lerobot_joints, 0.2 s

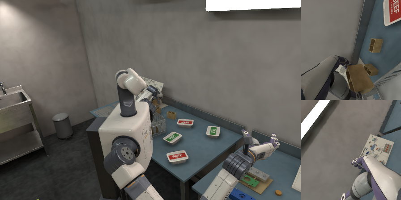R joints 46 25 -23 106 -113 47 -94, 614 -32 483, 3 100 6, 99 -3 -13, 96, tips 15 -12 123, 21 106 124, 4 106 125, -13 107 122, -28 104 102. L joints -48 32 88 96 29 -64 -27, -7 848 234, -49 47 -73, -70 -71 0, 75, tips 15 -1 125, 24 -91 125, 7 -91 125, -10 -43 56, -22 -42 51. Torso joints 842. Base. Camera 376 -849 1013, -22 89 -41, 97 21 -9
{"right_j1.pos": 45.7, "right_j2.pos": 24.9, "right_j3.pos": -22.9, "right_j4.pos": 105.6, "right_j5.pos": -113.3, "right_j6.pos": 47.3, "right_j7.pos": -93.9, "right_grip.pos": 100, "right_thumb_x.pos": 14.9, "right_thumb_y.pos": -12.0, "right_thumb_z.pos": 123.1, "right_index_x.pos": 21.1, "right_index_y.pos": 105.6, "right_index_z.pos": 124.2, "right_middle_x.pos": 3.9, "right_middle_y.pos": 106.3, "right_middle_z.pos": 125.3, "right_ring_x.pos": -12.6, "right_ring_y.pos": 106.7, "right_ring_z.pos": 121.6, "right_little_x.pos": -28.1, "right_little_y.pos": 104.4, "right_little_z.pos": 102.2, "left_j1.pos": -48.5, "left_j2.pos": 32.2, "left_j3.pos": 87.6, "left_j4.pos": 95.5, "left_j5.pos": 29.2, "left_j6.pos": -64.2, "left_j7.pos": -26.9, "left_grip.pos": 78, "left_thumb_x.pos": 15.2, "left_thumb_y.pos": -1.1, "left_thumb_z.pos": 124.7, "left_index_x.pos": 23.7, "left_index_y.pos": -91.0, "left_index_z.pos": 125.3, "left_middle_x.pos": 6.7, "left_middle_y.pos": -91.2, "left_middle_z.pos": 124.9, "left_ring_x.pos": -10.1, "left_ring_y.pos": -42.7, "left_ring_z.pos": 56.1, "left_little_x.pos": -21.8, "left_little_y.pos": -41.7, "left_little_z.pos": 51.4, "t1.pos": 842.1, "forward.pos": 0.0, "left.pos": 0.0, "turn_left.pos": 0.0}

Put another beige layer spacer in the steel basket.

{"right_j1.pos": 45.9, "right_j2.pos": 24.9, "right_j3.pos": -22.9, "right_j4.pos": 105.5, "right_j5.pos": -113.3, "right_j6.pos": 47.3, "right_j7.pos": -93.9, "right_grip.pos": 100, "right_thumb_x.pos": 14.9, "right_thumb_y.pos": -12.0, "right_thumb_z.pos": 123.1, "right_index_x.pos": 21.1, "right_index_y.pos": 105.6, "right_index_z.pos": 124.2, "right_middle_x.pos": 3.9, "right_middle_y.pos": 106.3, "right_middle_z.pos": 125.3, "right_ring_x.pos": -12.6, "right_ring_y.pos": 106.7, "right_ring_z.pos": 121.6, "right_little_x.pos": -28.1, "right_little_y.pos": 104.3, "right_little_z.pos": 102.2, "left_j1.pos": -49.1, "left_j2.pos": 30.0, "left_j3.pos": 93.8, "left_j4.pos": 89.2, "left_j5.pos": 36.4, "left_j6.pos": -59.7, "left_j7.pos": -39.3, "left_grip.pos": 63, "left_thumb_x.pos": 15.8, "left_thumb_y.pos": -17.5, "left_thumb_z.pos": 125.1, "left_index_x.pos": 23.5, "left_index_y.pos": -81.2, "left_index_z.pos": 125.7, "left_middle_x.pos": 6.5, "left_middle_y.pos": -83.3, "left_middle_z.pos": 124.3, "left_ring_x.pos": -10.6, "left_ring_y.pos": -42.2, "left_ring_z.pos": 56.5, "left_little_x.pos": -21.2, "left_little_y.pos": -40.8, "left_little_z.pos": 52.1, "t1.pos": 841.7, "forward.pos": 0.0, "left.pos": 0.0, "turn_left.pos": 0.0}
